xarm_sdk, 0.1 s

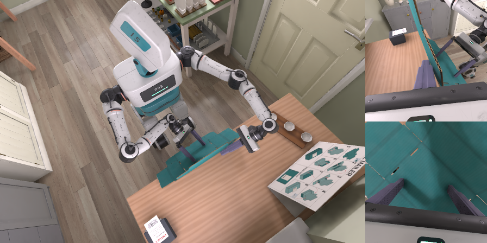R 475 23 809, 84 21 -50, 44 -81 39, 128. L 586 103 964, -15 -85 -51, -98 17 0, 0. Base. Camera 742 -133 1954, -39 14 -91, 53 84 -9
right.set_servo_cartesian([475.0, 22.6, 809.4, 141.7, -50.4, 59.8])
right.set_gripper_position(849)
left.set_servo_cartesian([586.1, 103.3, 964.5, -180.0, -59.2, -100.0])
left.set_gripper_position(0)
base.move(0.0, 0.0, 0.0)

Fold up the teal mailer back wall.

right.set_servo_cartesian([490.0, 16.3, 796.7, 153.6, -47.4, 51.9])
right.set_gripper_position(850)
left.set_servo_cartesian([597.1, 103.2, 945.5, -180.0, -59.2, -98.5])
left.set_gripper_position(2)
base.move(-0.2, 0.2, 0.0)
